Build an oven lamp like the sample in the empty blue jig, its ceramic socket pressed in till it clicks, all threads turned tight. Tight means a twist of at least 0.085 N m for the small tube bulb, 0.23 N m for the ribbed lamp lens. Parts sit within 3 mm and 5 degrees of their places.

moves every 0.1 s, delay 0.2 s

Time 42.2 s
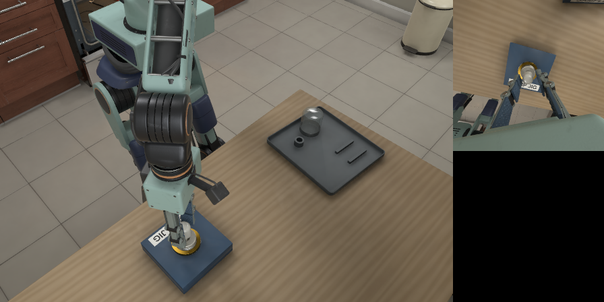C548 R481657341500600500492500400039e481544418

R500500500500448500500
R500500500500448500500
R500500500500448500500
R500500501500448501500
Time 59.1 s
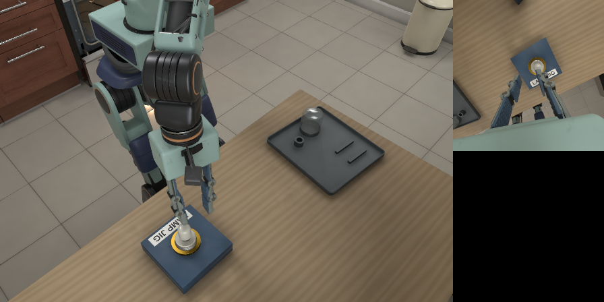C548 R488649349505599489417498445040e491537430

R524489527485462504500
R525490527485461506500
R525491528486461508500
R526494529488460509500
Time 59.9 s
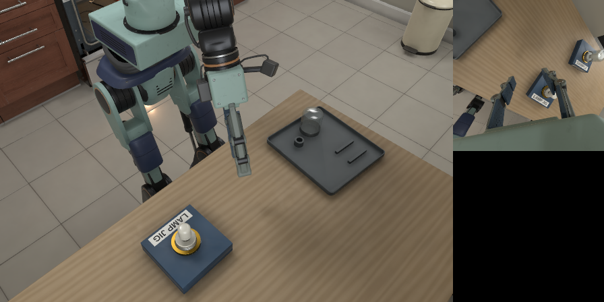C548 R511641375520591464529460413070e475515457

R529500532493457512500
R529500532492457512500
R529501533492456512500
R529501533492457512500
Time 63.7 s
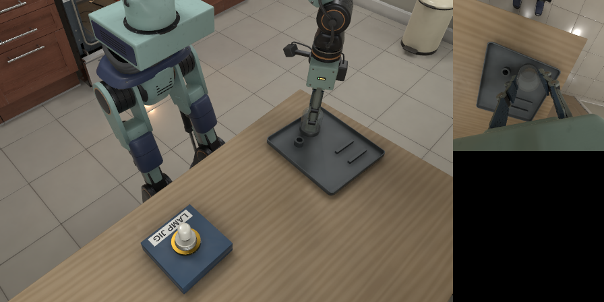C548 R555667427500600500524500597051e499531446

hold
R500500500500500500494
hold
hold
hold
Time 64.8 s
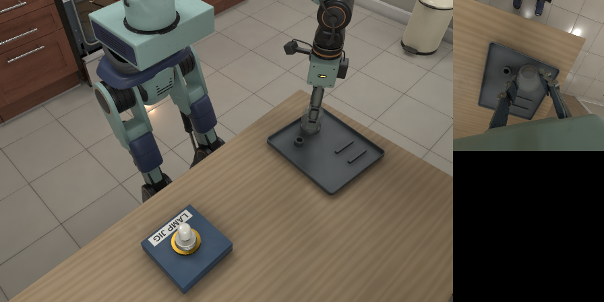C548 R555664427500600500524500597051e498530446

R483477481500487500500
R475481472501481500500
R469485465501476501500
R466488462500473501500
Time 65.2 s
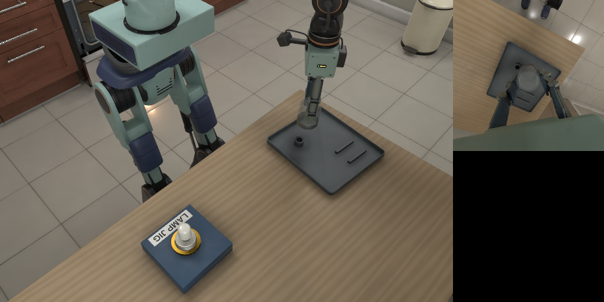C548 R548653419501600500504500600051e487525445

R466489461500472500500
R466489461500472500500
R465489460499471500500
R465490461499471500500
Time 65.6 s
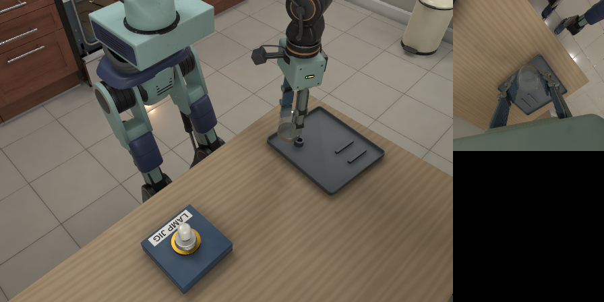C548 R534648402500600501464499593051e475523439

R465491461500472501500
R466492461500472501500
R466492460500471500500
R465492461500471500500
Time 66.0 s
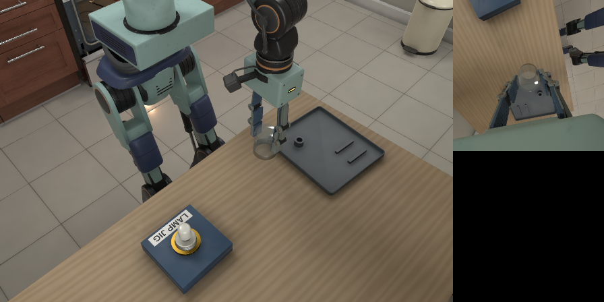C548 R520644387500600501432500574051e467524435

R465492460499472500500e473510484
R465493460499472500500e474512483
R465494460499471500500
R466495460500471500500
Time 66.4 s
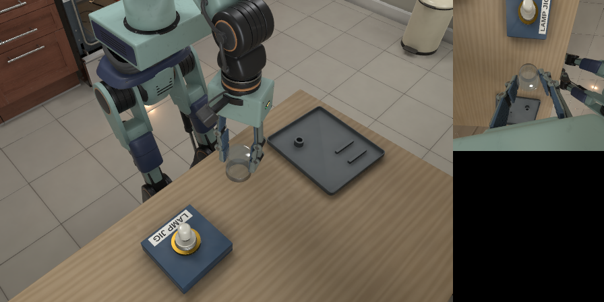C548 R504641367500600501406500534051e453529426

R465496460500472500500
R467497462499473500500
R470499466499475500500
R478502474499481500500
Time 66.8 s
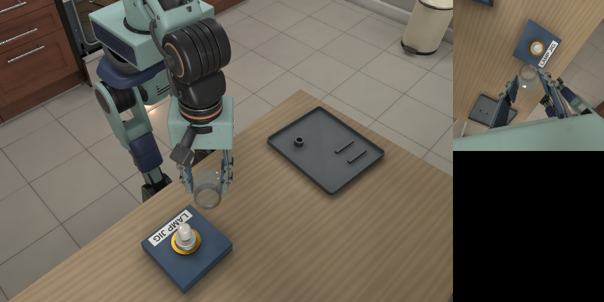C548 R489639350500600501400500493051e444536418

R485505482499487500500
R491506491499493501500
R497505497500497501500
R500503500
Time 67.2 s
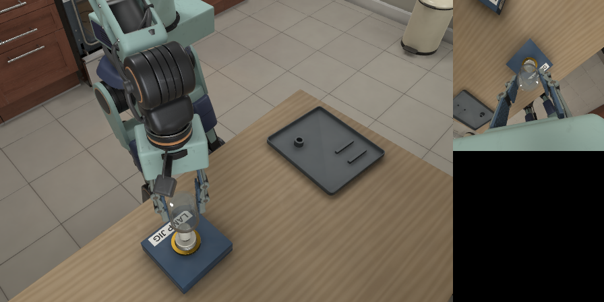C548 R482640341500600500404500472051e441541415

hold
hold
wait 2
R500502500
R500504500
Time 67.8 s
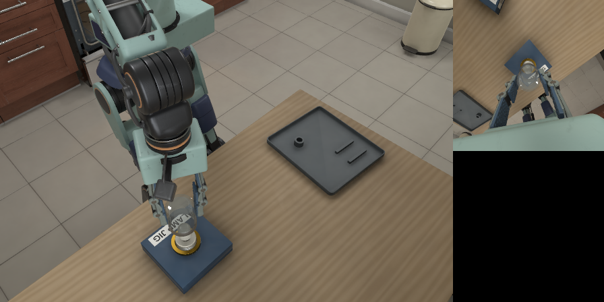C548 R481641341500600500404500471051e441542414

R500508501
R500511501
R500515500
R500518500
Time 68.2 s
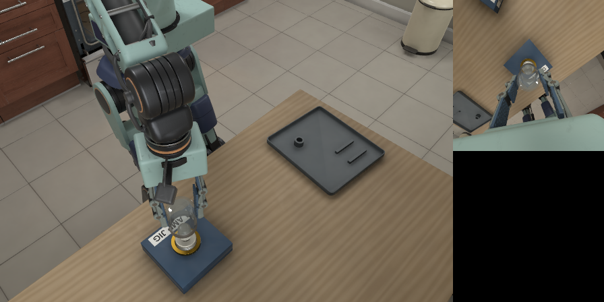C548 R481644341500600500404500471051e441543413

R500518500499500499500
R500515500
R500511500500500500500
R500509500
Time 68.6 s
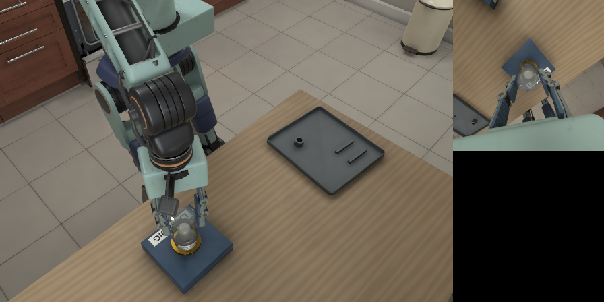C548 R481652341500600499404500471051e440546411

R500506500
hold
R500500500
hold
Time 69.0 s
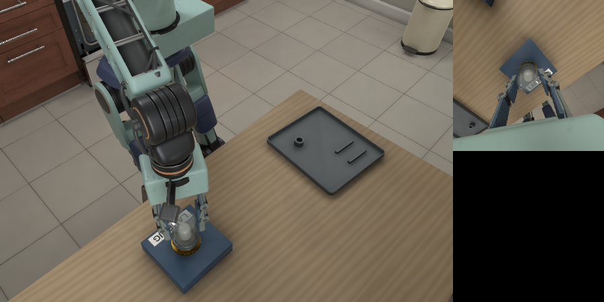C548 R481655341500600500404500471051e441547410

R500500500
hold
R500500500500502500500
R500499500500512500500
R500499500500526500500
R500499500500540500500
R500499500500550500500
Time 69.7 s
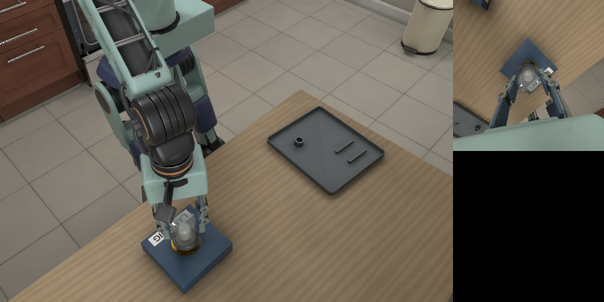C548 R481655341500600500401500490051e442547410

R500499500500554500500
R500499500500554500500
R500499500500555500500
R500499500500556500500
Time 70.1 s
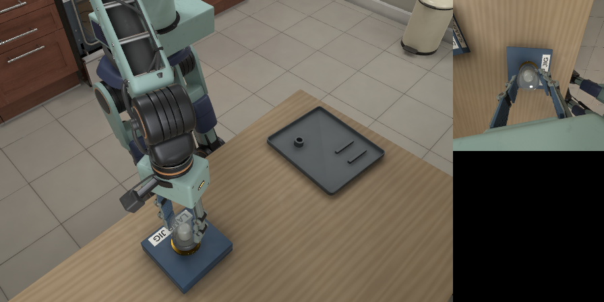C548 R481655341500600500416500554051e447544412

R500499500500556500500
R500499500500555500500
R500499500500555501500
R499499500500555501500
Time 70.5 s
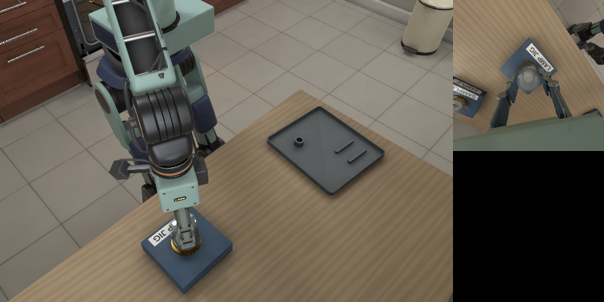C548 R481655341501600500483500599051e453542413

R499499500500555500500
R499499500500555500500
R500499500500555500500
R500499500500555500500e512499503
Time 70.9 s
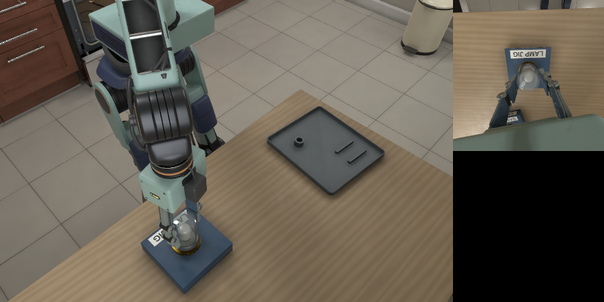C548 R482655341500600500569500573051e462541415

R500499500500555500500
R499499500500555500500
R499499500500555500500
R499498500500555500500
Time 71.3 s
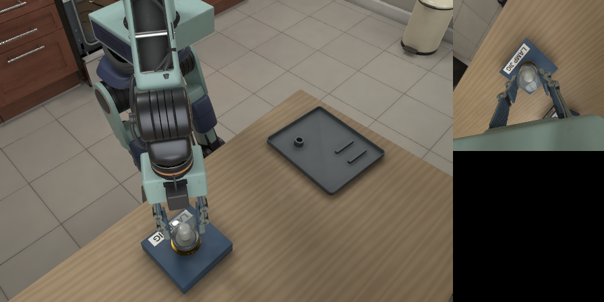C548 R482656341500600500600500509051e466541416

R500498500500555500500
R500498500500555500500
R499498500500555500500
R499498500499555500500
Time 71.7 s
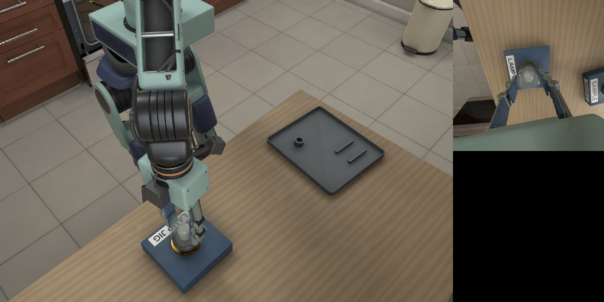C548 R482656341500600500574500433051e473542417

R499498500499555500500
R500498500500555500500
R500498500500555501500
R500498500500555501500
